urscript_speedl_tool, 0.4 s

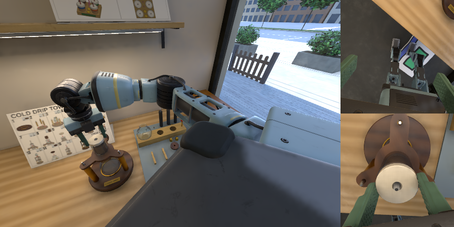R -304 386 328, 0 100 0, 76 0 64, 56. L -323 166 -24, 0 100 0, 64 0 77, 110. Base. Head -50 38. Camera 634, 0 62 79, 100 0 0

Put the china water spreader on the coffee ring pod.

speedl(in_tool([0.000, 0.000, 0.011, 0.00, 0.00, 0.00]), a=5) # right
rq_move(144) # right
speedl(in_tool([0.000, 0.000, 0.000, 0.00, 0.00, 0.00]), a=5) # left
rq_move(0) # left
set_base([0.000, 0.000, 0.000])
set_head([0.00, 0.00])
